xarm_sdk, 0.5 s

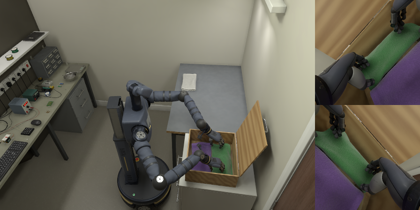R 593 -322 73, 14 -3 -99, 99 9 14, 43, tips 15 17 125, 22 76 126, 4 75 126, -13 79 123, -29 79 110. L 628 -129 73, 14 -3 -99, -90 42 -14, 45, tips 15 -17 125, 22 -77 126, 3 -78 126, -14 -76 123, -29 -78 110. Base. Camera 288 -1248 1517, -5 74 -67, 100 1 -7
right.set_servo_cartesian([592.6, -322.5, 72.6, 172.0, 2.2, 94.9])
right.set_gripper_position(385)
right.move_thumb(14.9, 16.9, 125.1)
right.move_index(22.0, 75.5, 126.0)
right.move_middle(4.3, 75.2, 126.0)
right.move_ring(-13.5, 78.9, 123.3)
right.move_little(-28.6, 78.6, 110.5)
left.set_servo_cartesian([627.5, -129.2, 73.0, -171.8, 2.0, -114.8])
left.set_gripper_position(398)
left.move_thumb(15.1, -17.2, 124.5)
left.move_index(21.7, -76.5, 125.9)
left.move_middle(3.2, -77.7, 126.4)
left.move_ring(-13.7, -76.0, 122.7)
left.move_little(-28.6, -78.2, 110.5)
base.move(0.0, 0.0, 0.0)

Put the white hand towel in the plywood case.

right.set_servo_cartesian([587.5, -320.9, 73.9, 175.9, 1.1, 95.0])
right.set_gripper_position(481)
right.move_thumb(14.6, 11.6, 124.4)
right.move_index(20.4, 81.8, 125.4)
right.move_middle(4.3, 81.8, 125.4)
right.move_ring(-13.0, 81.5, 122.3)
right.move_little(-27.4, 83.4, 109.0)
left.set_servo_cartesian([622.0, -128.5, 74.2, -175.7, 0.9, -114.8])
left.set_gripper_position(487)
left.move_thumb(14.7, -11.1, 124.0)
left.move_index(21.0, -81.2, 125.3)
left.move_middle(4.0, -81.3, 125.2)
left.move_ring(-12.2, -82.0, 122.0)
left.move_little(-27.3, -83.5, 109.0)
